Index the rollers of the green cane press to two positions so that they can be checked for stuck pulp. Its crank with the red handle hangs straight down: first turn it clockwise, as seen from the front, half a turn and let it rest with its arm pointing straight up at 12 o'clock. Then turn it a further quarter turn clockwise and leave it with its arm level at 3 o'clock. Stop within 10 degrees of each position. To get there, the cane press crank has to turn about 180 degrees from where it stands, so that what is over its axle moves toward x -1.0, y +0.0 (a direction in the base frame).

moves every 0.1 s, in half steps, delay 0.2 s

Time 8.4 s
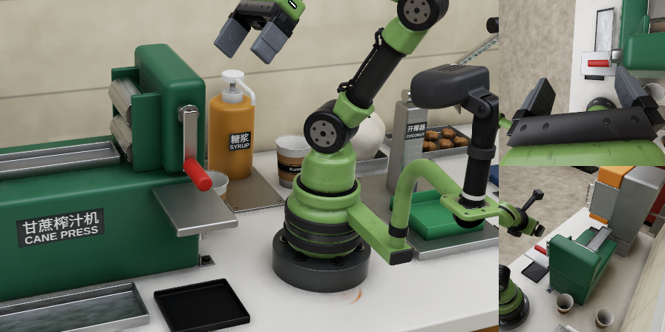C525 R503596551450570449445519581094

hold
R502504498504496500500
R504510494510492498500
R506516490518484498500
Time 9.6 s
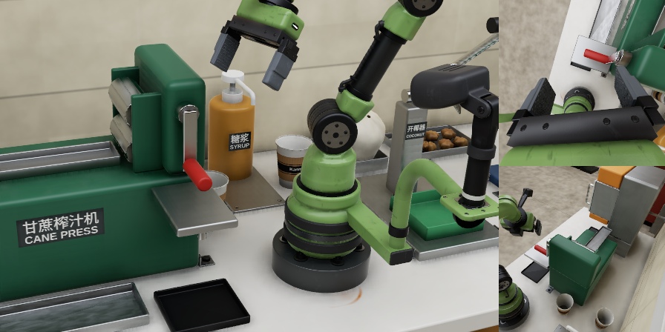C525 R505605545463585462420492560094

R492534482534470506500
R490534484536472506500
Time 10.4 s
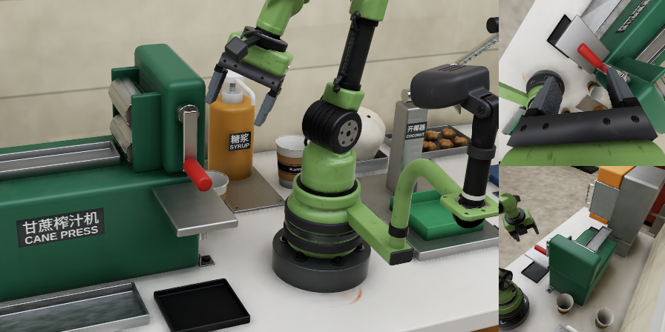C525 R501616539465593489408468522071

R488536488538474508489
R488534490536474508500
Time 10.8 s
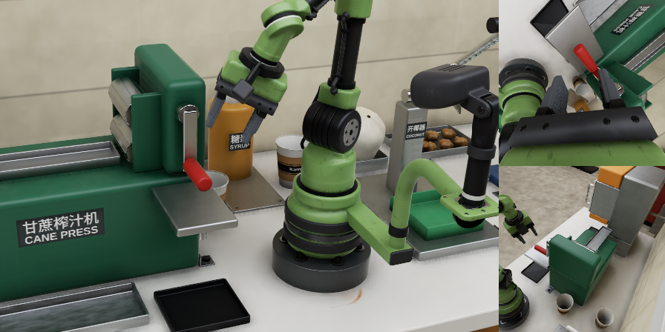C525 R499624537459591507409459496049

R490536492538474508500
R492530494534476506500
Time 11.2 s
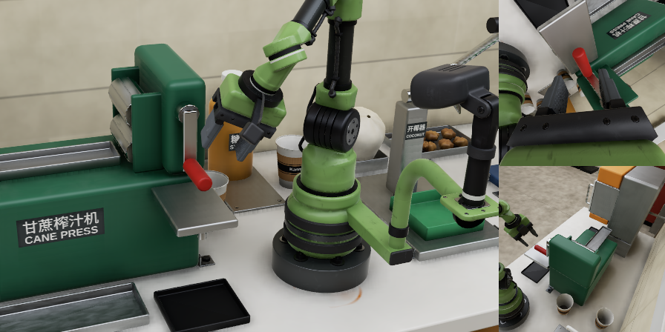C525 R497630536452585520414458472049

R498508498508494502500
hold
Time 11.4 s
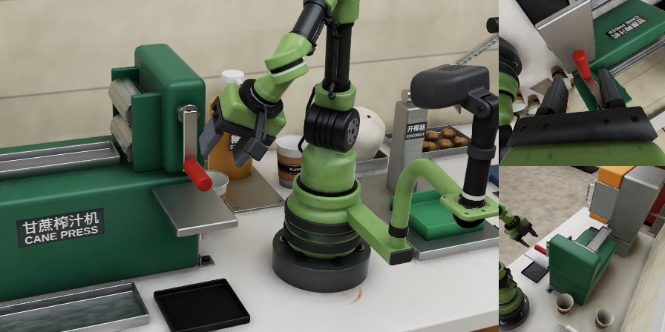C525 R496632535450584523415459466049

hold
hold
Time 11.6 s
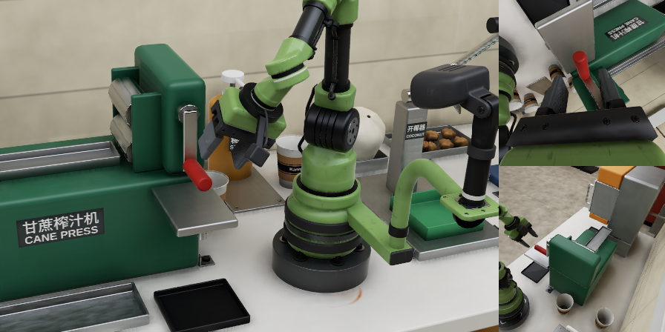C525 R496632535450583524416459464049

R488520508
R478540514
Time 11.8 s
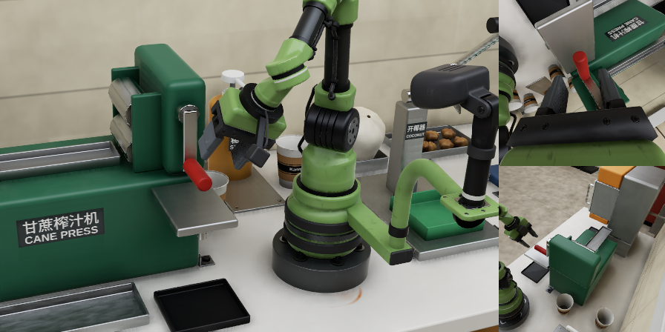C525 R496632535450583524416459464049

R466560522500502500500
R464568524
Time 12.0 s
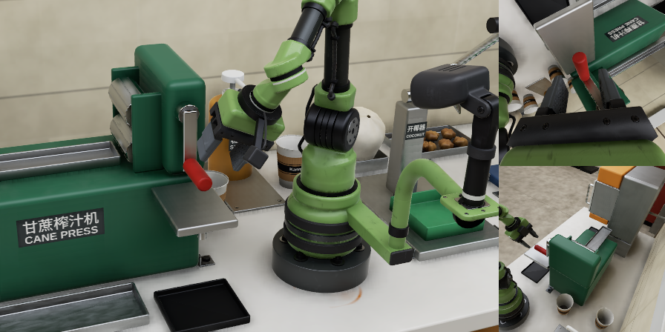C525 R495634536450583524416459465049

R466564524
R474552518
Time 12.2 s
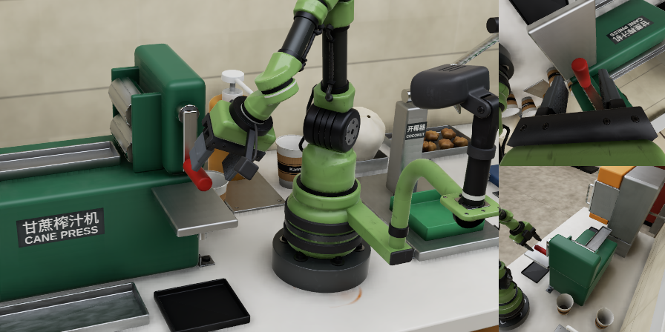C525 R492639538450583524416459465049

R482534512
R488520506
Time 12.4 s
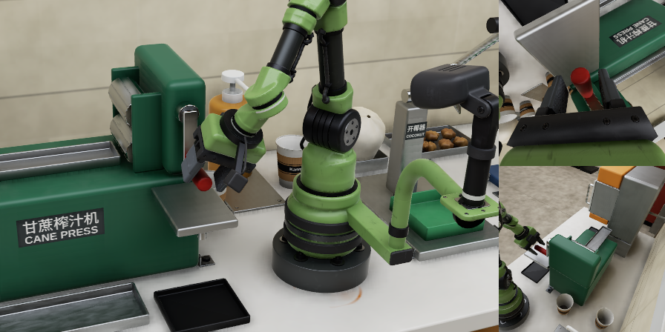C525 R489645540450583525416459465049

hold
hold
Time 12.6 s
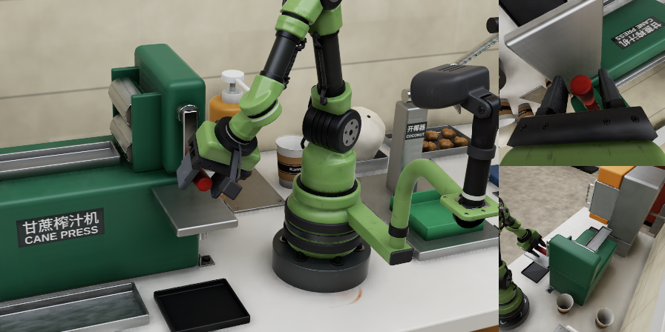C525 R487648541450583524416459465049

hold
R500500500500500500471
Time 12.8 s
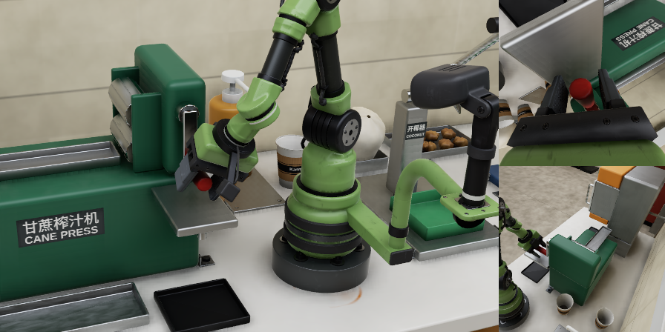C525 R487649541450583524416459465049

hold
hold
hold
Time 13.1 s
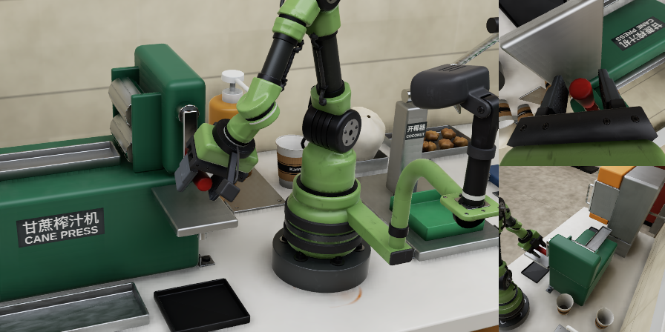C525 R487649541450583524416459465042

hold
hold
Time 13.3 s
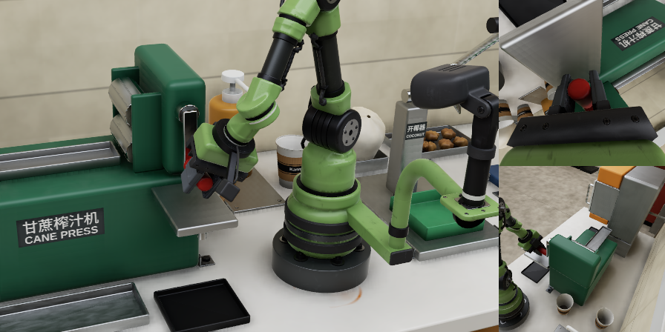C525 R487649541450583524416459465026

R492500498500500502500
R482500494498500504500
R460496486498500508500
R440492478496500510500
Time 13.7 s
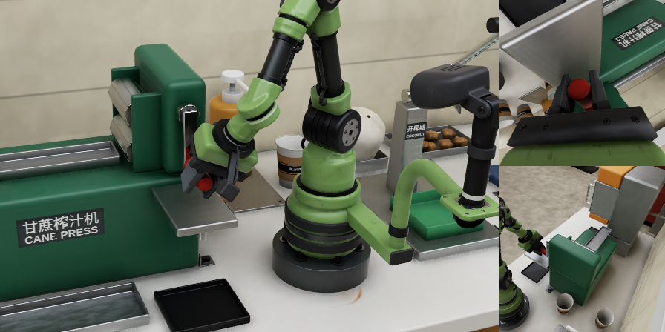C525 R486649540449582524416458465026

R432482474496500510505
R432470474494500510500
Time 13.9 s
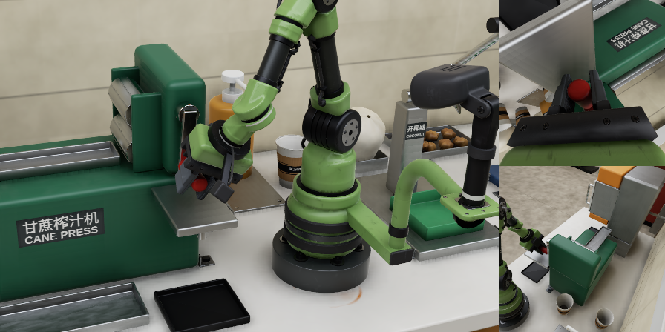C525 R481649539446581523417455466026

R436460476494498510500
R444450478496500510500
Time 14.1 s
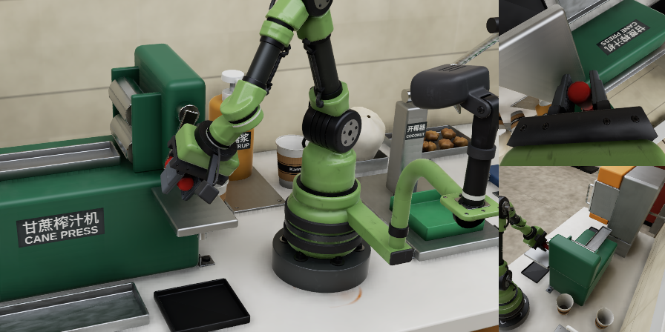C525 R477647537445580523418453466026

R454442482496500508500
R464434486498500506500
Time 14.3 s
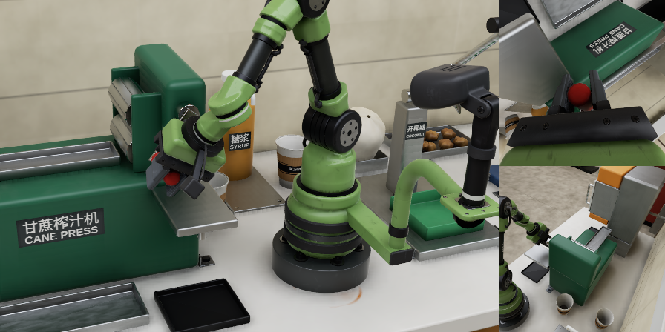C525 R471643534441578521420449467026

R476426490498500504500
R488418496498500504500
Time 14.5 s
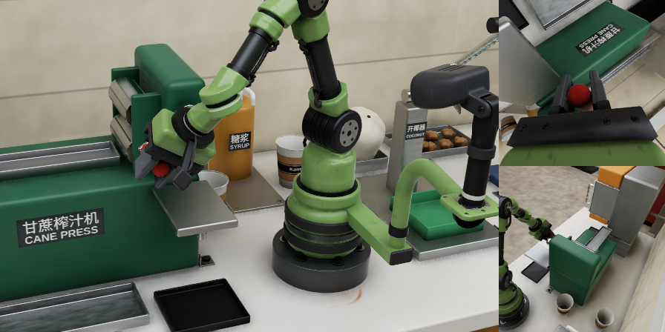C525 R468639533440577521421448468026

R504414500
R516414506
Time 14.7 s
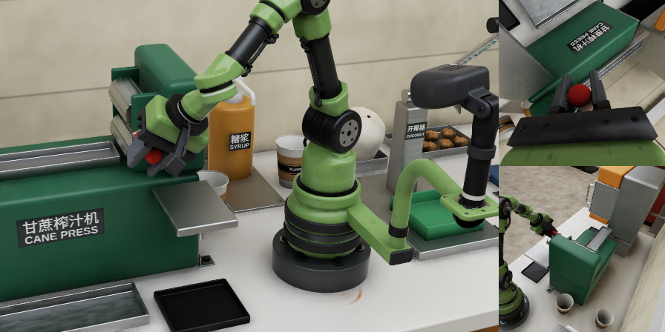C525 R466633532439576520422446468026

R528418510500500500500
R538422514
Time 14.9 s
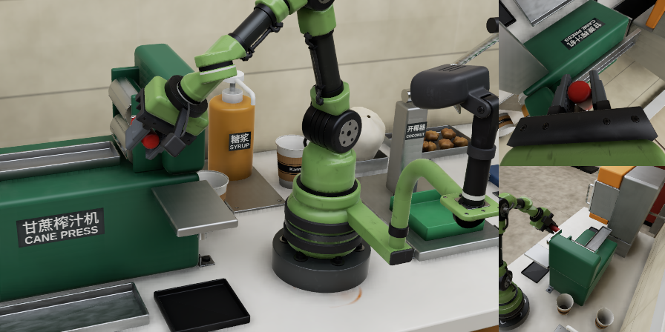C525 R466626532438576519422446468026

R548430518
R556438522
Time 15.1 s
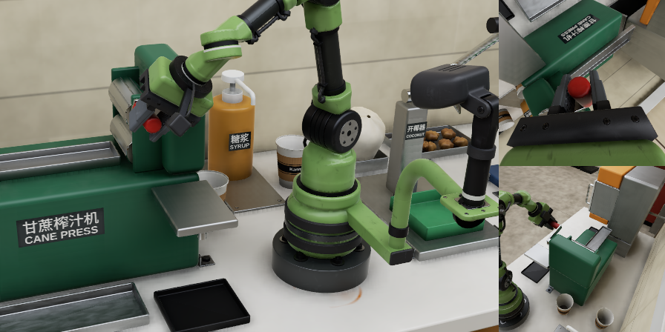C525 R468619533438576519423445468026

R566448526
R570458528
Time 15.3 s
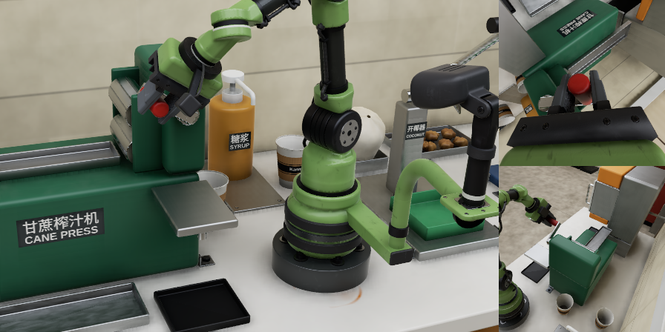C525 R472611535437576518423444468026

R572472529
R568484526
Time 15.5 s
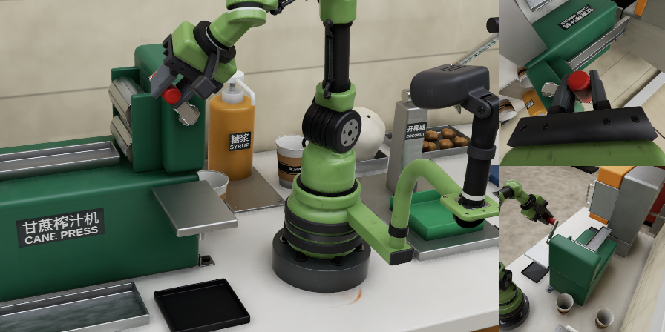C525 R476607536437575518424444468026

R554494522502502496500
R538504514
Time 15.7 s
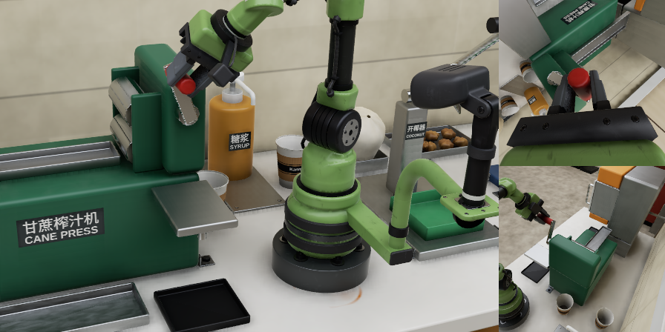C525 R482604539436575518424443468026

R524508508
R514510506502502494523
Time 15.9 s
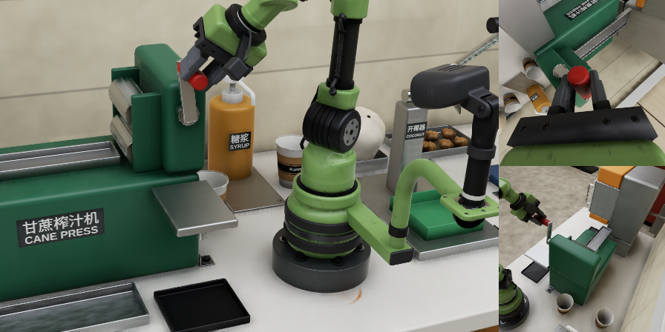C525 R487602541436575518424443468026

hold
hold
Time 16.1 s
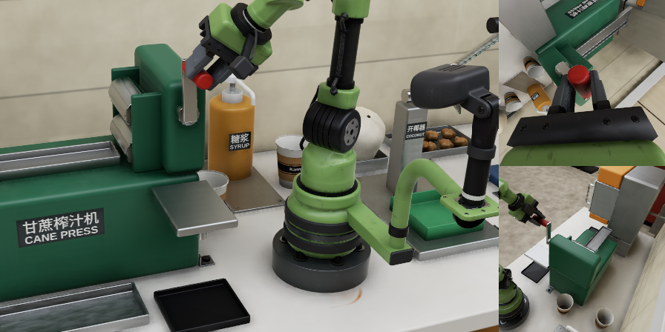C525 R488602541436574519424443468026

hold
R498502498
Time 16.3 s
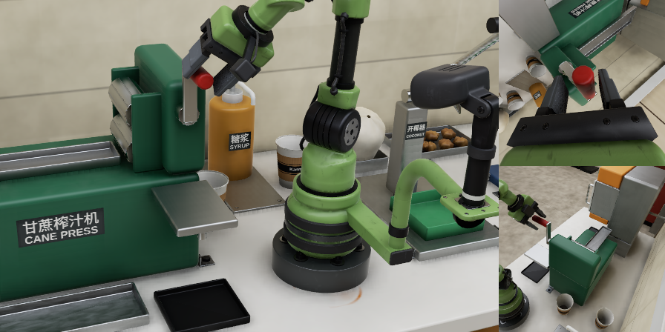C525 R488603542438576519423444469049

R490510496
R482518492
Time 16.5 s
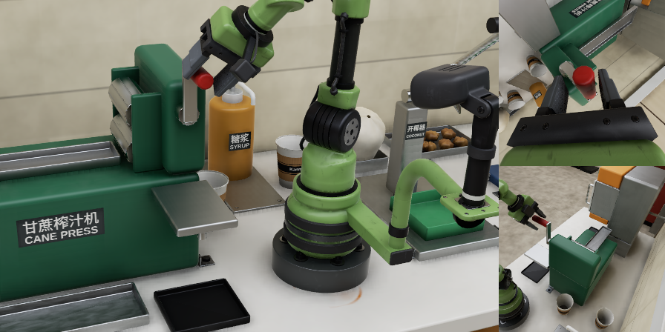C525 R488604542438576520423445469049

hold
R492508496
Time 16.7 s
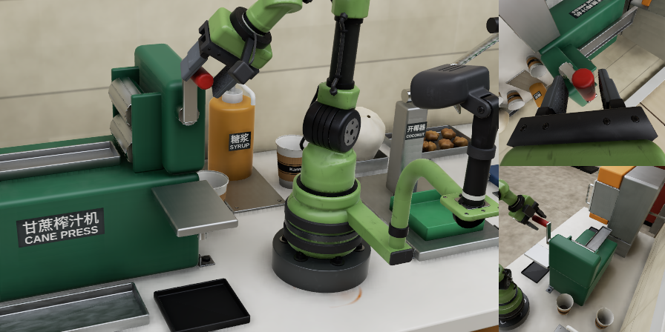C525 R488605541438576520423445468049

hold
hold
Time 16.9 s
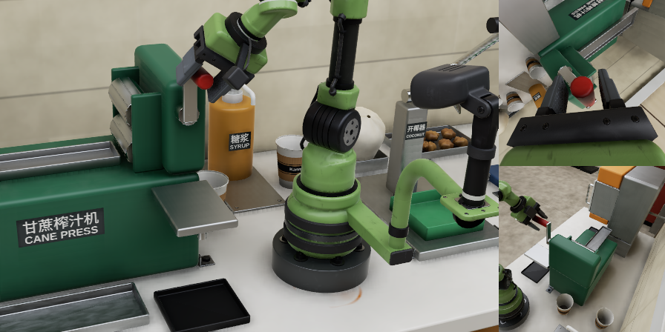C525 R486606540438576520423445468049

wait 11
R500500500500500500472
hold
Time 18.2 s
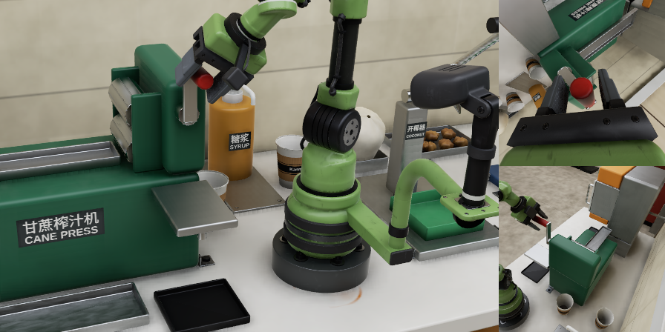C525 R486606540438576520423445468049

hold
R502504502500500498500
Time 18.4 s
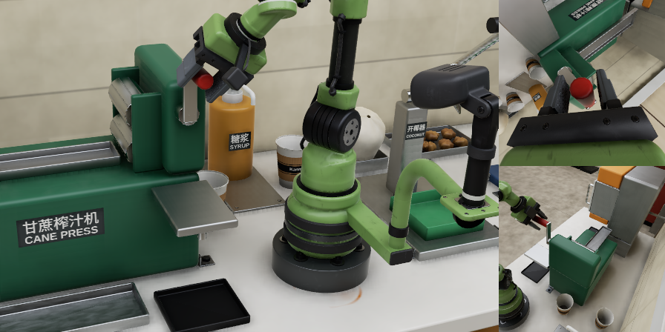C525 R486606540438576520423445468033

hold
hold
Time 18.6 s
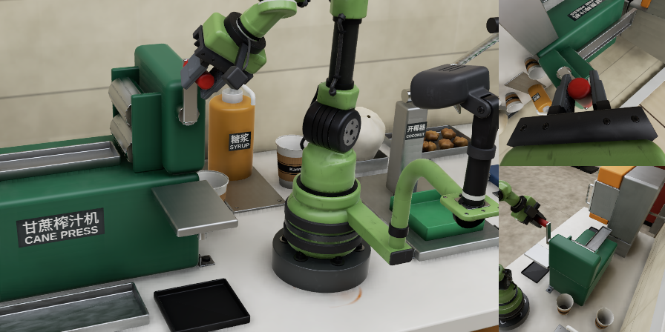C525 R486606540438576519423445468026

R506502502
R512502506
R528504512
R550506520
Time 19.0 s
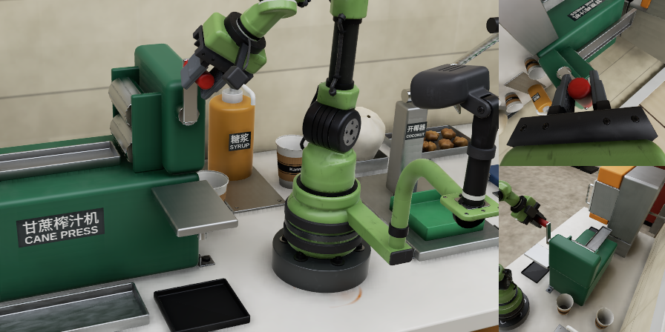C525 R486606540437576519423445468026

R564512524
R568522526502500496505
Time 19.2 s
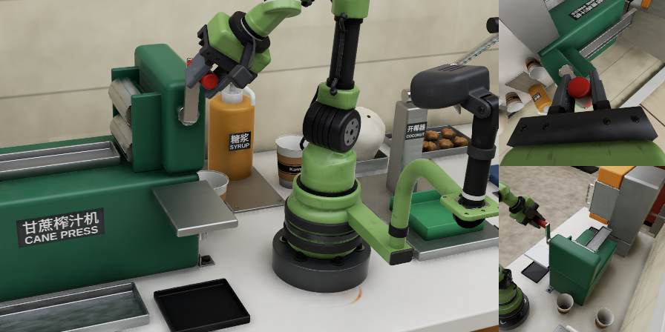C525 R488606541437576519423444468026

R566532524502502494500
R558544522
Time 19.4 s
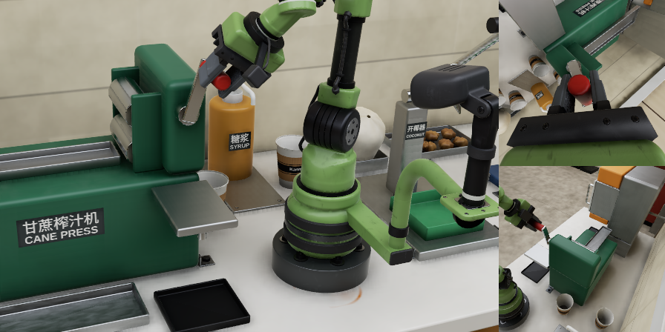C525 R494606544437575519424444468026

R550556518502500494500
R538568514502500492500
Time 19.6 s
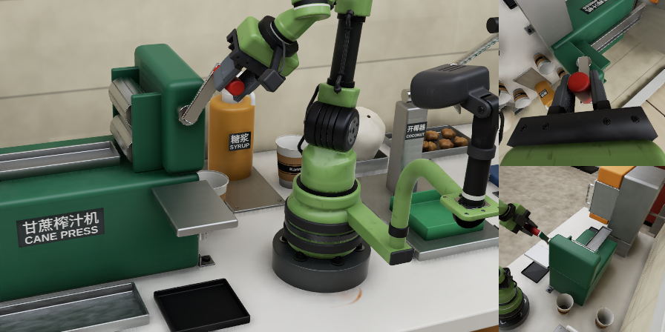C525 R500610546437576519423444468026

R528574510
R516574506502500492500
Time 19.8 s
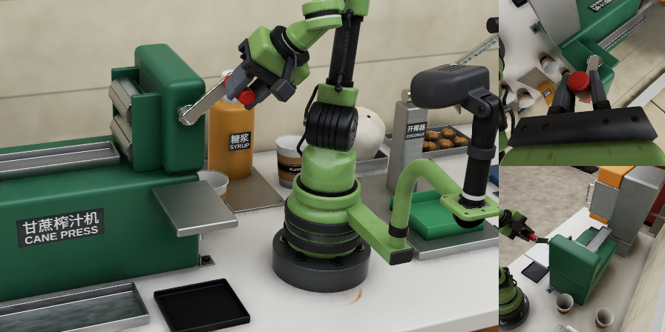C525 R504615548438576519423445468026

R510566504
R504548502
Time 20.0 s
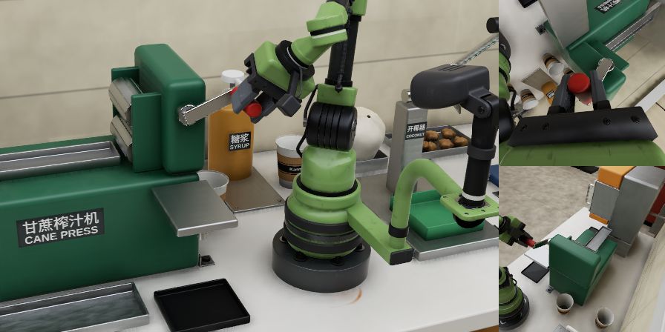C525 R506621548439577520422447468026

R502530502
R502518502
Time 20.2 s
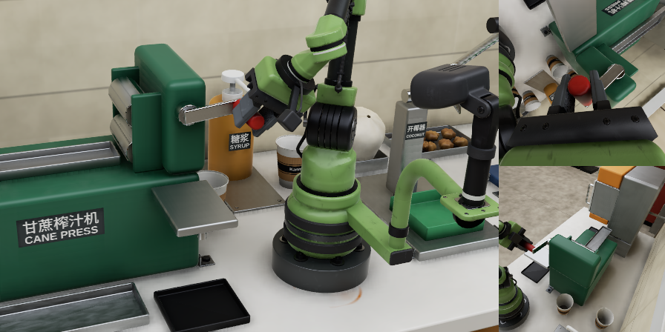C525 R506626548440577520422447467026

hold
hold
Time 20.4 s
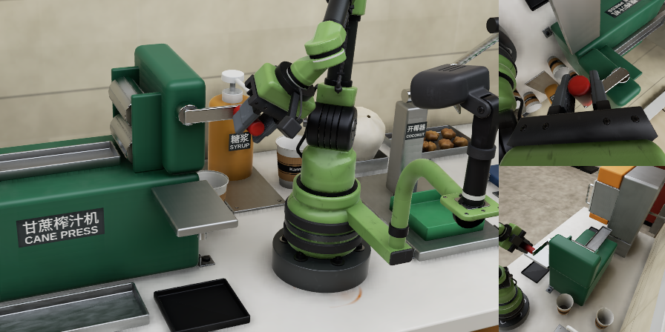C525 R506627548440578520421448467026

hold
R502504502502502498523
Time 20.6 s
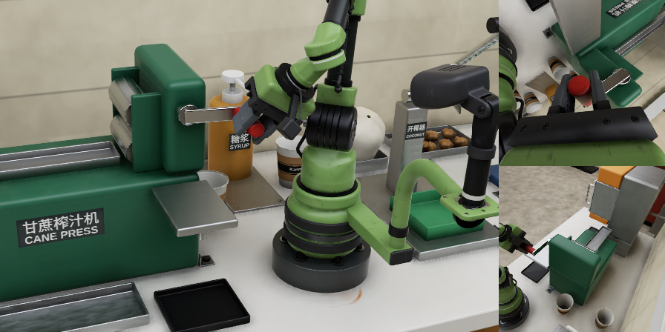C525 R506627548440578520421448467026

hold
hold
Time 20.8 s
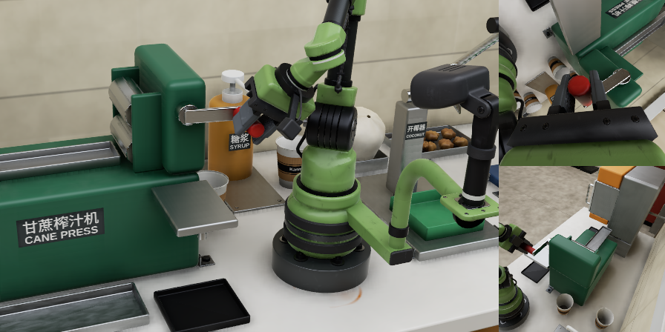C525 R506627548440578520421448467026

hold
R500498500
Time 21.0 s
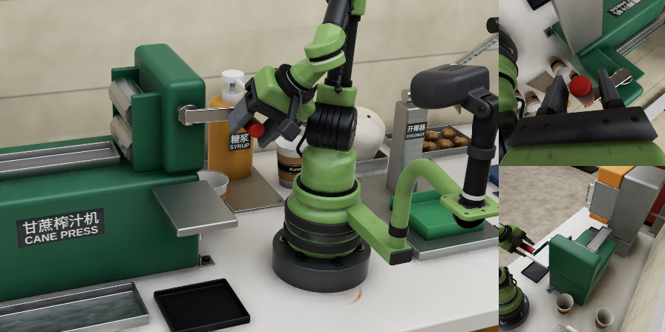C525 R506628549441578521421448468049

R508486500
R516472498
R520452494
